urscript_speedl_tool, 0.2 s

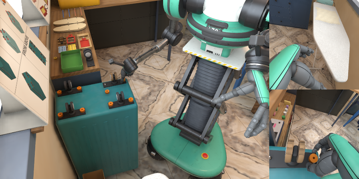R -87 836 998, -27 96 3, 11 0 99, 18, tips 16 23 124, 16 67 125, 6 44 69, -9 40 61, -22 39 55. L 259 458 381, -67 70 -23, -51 -21 84, 96, tips 15 12 123, 21 -106 124, 4 -106 125, -13 -107 122, -28 -104 102. Base. Camera 1568, -1 68 73, 100 2 0

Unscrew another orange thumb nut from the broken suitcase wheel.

speedl(in_tool([0.004, 0.000, -0.002, -0.35, -0.03, 1.43]), a=5) # right
rq_move(215) # right
set_thumb([-0.001, 0.014, 0.000]) # right
set_index([0.004, -0.016, 0.000]) # right
set_middle([0.000, 0.000, 0.024]) # right
set_ring([-0.005, 0.000, 0.022]) # right
set_little([0.004, 0.000, 0.015]) # right
speedl(in_tool([0.000, 0.000, 0.000, 0.00, 0.00, 0.00]), a=5) # left
rq_move(0) # left
set_thumb([0.000, 0.000, 0.000]) # left
set_index([0.000, 0.000, 0.000]) # left
set_middle([0.000, 0.000, 0.000]) # left
set_ring([0.000, 0.000, 0.000]) # left
set_little([0.000, 0.000, 0.000]) # left
set_base([0.000, 0.000, 0.00])
